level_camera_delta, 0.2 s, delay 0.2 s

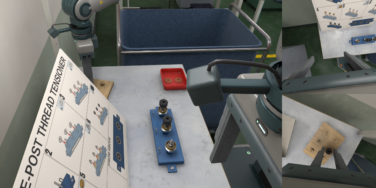R -176 517 678, 0 100 0, -33 0 95, 39. L 137 310 142, 0 100 0, -10 0 99, 128. Base. Camera 555, 2 66 75, 100 -2 0

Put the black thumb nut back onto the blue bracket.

R500497500500499500461 L500500500500500500500 B500500500
